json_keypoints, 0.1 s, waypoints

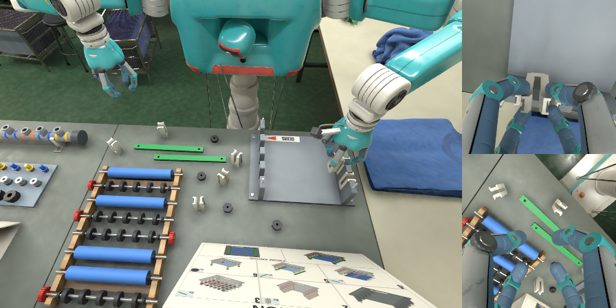R 359 -309 1015, 0 0 -100, 0 100 0, 41, tips 0 -27 123, 27 0 123, 0 27 123, -27 0 123. L 470 272 916, 2 0 -100, -53 -85 -1, 27, tips 0 18 123, 22 0 123, 0 -22 123, -21 0 123. Base. Camera 823 50 1417, -56 -8 -83, -11 99 -3
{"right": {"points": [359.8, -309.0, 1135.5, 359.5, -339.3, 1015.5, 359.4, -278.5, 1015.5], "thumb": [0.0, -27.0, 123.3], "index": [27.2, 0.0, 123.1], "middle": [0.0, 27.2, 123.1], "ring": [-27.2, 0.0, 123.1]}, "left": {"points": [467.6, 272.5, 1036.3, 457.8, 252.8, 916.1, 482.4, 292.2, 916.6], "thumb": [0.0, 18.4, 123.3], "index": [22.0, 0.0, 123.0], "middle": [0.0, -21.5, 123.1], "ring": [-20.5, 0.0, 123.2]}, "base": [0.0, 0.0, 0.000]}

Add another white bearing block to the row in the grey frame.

{"right": {"points": [359.7, -309.1, 1134.7, 359.6, -339.2, 1014.7, 359.6, -279.1, 1014.7], "thumb": [0.0, -27.1, 123.3], "index": [27.3, 0.0, 122.8], "middle": [0.0, 27.3, 122.8], "ring": [-27.3, 0.0, 122.8]}, "left": {"points": [401.7, 312.3, 1059.7, 392.2, 299.6, 939.6, 413.6, 324.0, 939.7], "thumb": [0.0, 14.9, 122.0], "index": [17.3, 0.0, 121.3], "middle": [0.0, -15.3, 120.8], "ring": [-14.3, 0.0, 121.0]}, "base": [0.7, 0.0, 0.000]}
